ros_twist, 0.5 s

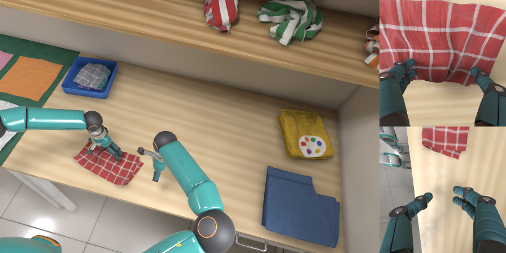R 506 -242 915, 3 14 -99, 100 5 4, 39, tips 0 -29 146, 12 28 147, -12 27 146. L 572 19 797, 0 -1 -100, 21 98 -1, 108, tips 0 64 145, 12 -61 146, -12 -60 146. Base. Camera 141 -401 1842, 53 8 -84, 25 -97 6

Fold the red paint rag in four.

right_twist: {linear: {x: 0.000, y: 0.000, z: 0.000}, angular: {x: 0.00, y: 0.00, z: 0.00}}
right_gripper: {position: 0.039}
right_thumb: {thumb_x: 0.000, thumb_y: 0.000, thumb_z: 0.000}
right_index: {index_x: 0.000, index_y: 0.000, index_z: 0.000}
right_middle: {middle_x: 0.000, middle_y: 0.000, middle_z: 0.000}
left_twist: {linear: {x: -0.001, y: 0.001, z: 0.000}, angular: {x: 0.00, y: 0.00, z: 0.00}}
left_gripper: {position: 0.119}
left_thumb: {thumb_x: 0.000, thumb_y: 0.006, thumb_z: 0.002}
left_index: {index_x: 0.000, index_y: -0.011, index_z: 0.001}
left_middle: {middle_x: 0.000, middle_y: -0.006, middle_z: 0.001}
cmd_vel: {linear: {x: 0.000, y: 0.000}, angular: {z: 0.000}}
